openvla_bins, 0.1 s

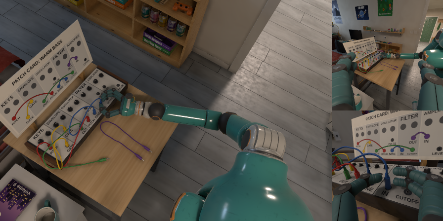R -268 -37 1129, -98 -17 -7, 11 -84 53, 19, tips 0 -19 129, 12 17 130, -12 18 131. L -159 360 606, 4 -83 55, 98 13 13, 126, tips 0 75 145, 12 -74 147, -12 -74 147. Base. Camera 1071, 15 -48 -86

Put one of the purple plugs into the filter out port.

133 130 128 128 128 128 37 128 128 128 128 128 128 128 128 128 128 128 128 128 128 128 255 128 128 128 128 128 128 128 128 128 128 128 128
